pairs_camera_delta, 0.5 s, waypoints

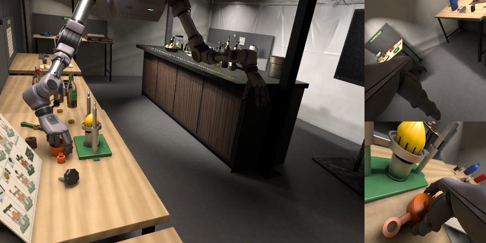R -494 103 1061, -11 93 35, 87 26 -42, 84, tips 15 -3 124, 25 96 126, 5 96 126, -11 40 66, -27 37 59. L 342 -104 1298, -11 93 35, -45 -36 82, 96, tips 15 12 123, 26 -105 124, 5 -106 125, -16 -106 122, -40 -102 103. Base. Camera 548, 11 -93 -35

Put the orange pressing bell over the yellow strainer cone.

R: position x=+0 y=+1 z=+0 rotation rx=+0.0 ry=-0.1 rz=+0.1 grip=-9 thumb thumb_x=+0 thumb_y=+4 thumb_z=+0 index index_x=+0 index_y=-4 index_z=+0 middle middle_x=+0 middle_y=-5 middle_z=+0 ring ring_x=+0 ring_y=+0 ring_z=+0 little little_x=+0 little_y=+0 little_z=+0 | L: position x=+0 y=+0 z=+0
